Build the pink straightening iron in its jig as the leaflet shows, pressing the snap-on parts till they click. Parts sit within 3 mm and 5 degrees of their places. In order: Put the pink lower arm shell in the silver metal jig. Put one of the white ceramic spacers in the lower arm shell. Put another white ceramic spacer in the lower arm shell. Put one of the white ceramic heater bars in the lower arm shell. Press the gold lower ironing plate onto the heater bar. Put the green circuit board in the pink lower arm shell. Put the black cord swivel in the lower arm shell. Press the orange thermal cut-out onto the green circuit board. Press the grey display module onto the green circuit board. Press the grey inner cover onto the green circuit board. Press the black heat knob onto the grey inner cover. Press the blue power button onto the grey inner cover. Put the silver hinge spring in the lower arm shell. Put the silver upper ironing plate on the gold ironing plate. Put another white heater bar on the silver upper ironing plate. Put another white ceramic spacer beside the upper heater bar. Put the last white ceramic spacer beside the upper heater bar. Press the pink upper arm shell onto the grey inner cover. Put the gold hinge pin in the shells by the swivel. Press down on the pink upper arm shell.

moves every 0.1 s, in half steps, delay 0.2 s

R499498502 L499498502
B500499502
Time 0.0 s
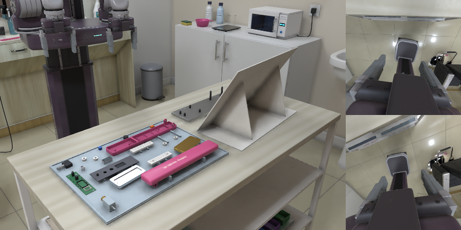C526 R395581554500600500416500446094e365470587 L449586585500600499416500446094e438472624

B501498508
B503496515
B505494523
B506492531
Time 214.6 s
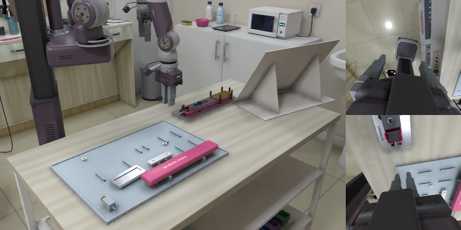C526 R497620522500600500569500427018e469500533 L469586641501600500534500406094e431470639

R455500398497498501500
R462498394
R469500395497498501538
R471500393497496501500
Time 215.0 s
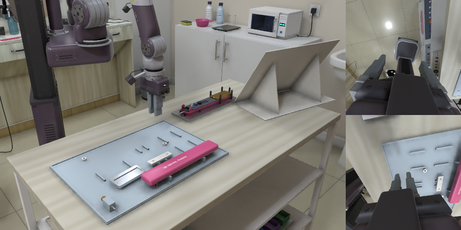C526 R486620501500600501570500428018e462501520 L469586641501600500534500406094e431470639

R472500391
R472498391
R472498391497498501500
R472500391
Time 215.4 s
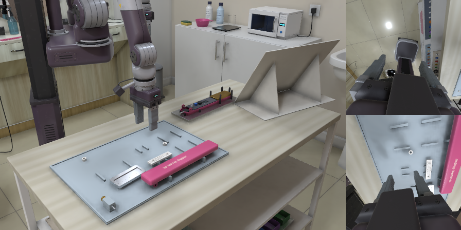C526 R480620475500600501571501430056e457506505 L469586641501600500534500406094e431470639

R472500391498498499500
R472502391
R474508399498498499500
R480526422
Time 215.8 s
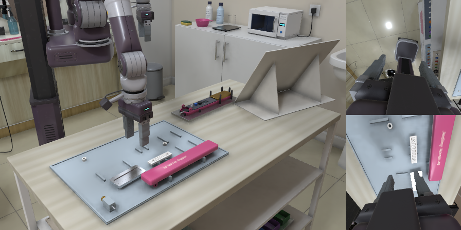C526 R475620455500600501572501431056e454511495 L469586641501600500534500406094e431470639

R486544450
R492540476
R496526492
R498512499
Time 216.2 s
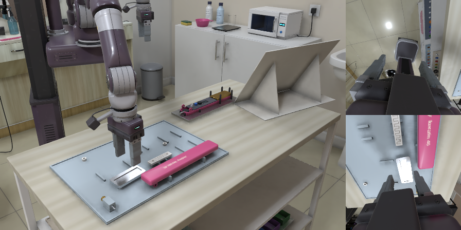C526 R470626438500600501573501431056e452522486 L469586641501600500534500406094e431470639

hold
hold
R499498502
hold
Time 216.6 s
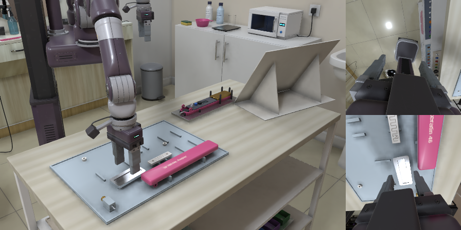C526 R470630437500600500573500431056e452525484 L469586641501600500534500406094e431470639

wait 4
R501496503
hold
R499498502
hold
hold
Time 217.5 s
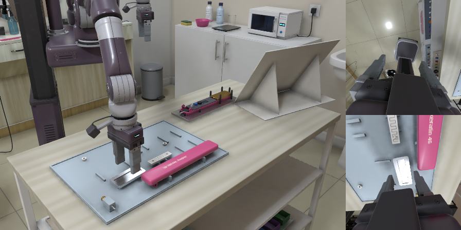C526 R470630437500600500573500431056e452525485 L469586641501600500534500406094e431470639

R497510501
R499522502
R499528502497500501500
R499530502
R497524501
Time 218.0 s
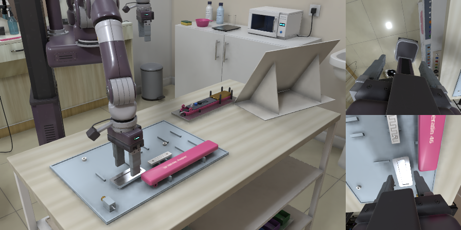C526 R470633437500600500573500431056e453528484 L469586641501600500534500406094e431470639

R497512501
R499504504500500500500
hold
hold
